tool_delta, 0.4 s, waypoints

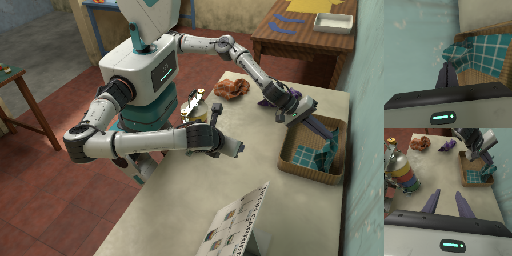R 94 626 613, 40 71 58, 82 0 -57, 50. L 453 700 708, 76 55 -35, -50 84 23, 3. Base. Camera 855, -4 66 75, 100 6 0

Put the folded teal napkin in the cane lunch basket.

R500500500 L500511525507500500497 B500500500
